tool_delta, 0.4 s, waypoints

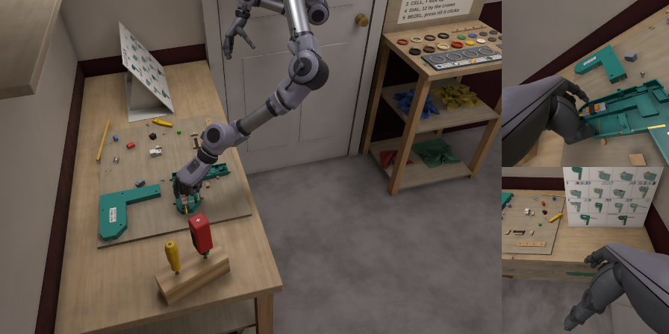R -73 796 1586, 32 82 -47, -92 39 4, 96, tips 15 -12 123, 26 105 124, 5 106 125, -16 106 122, -40 102 103. L -227 923 885, -6 100 -2, 85 6 53, 26, tips 15 -25 124, 24 -89 127, 5 -44 74, -11 -40 66, -27 -38 59. Base. Camera 1846, -2 68 73, 100 4 0

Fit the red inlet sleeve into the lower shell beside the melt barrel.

R500500500 L501500498499500500491t500500500i498520499m500500500r500499499l500500500 B500500500
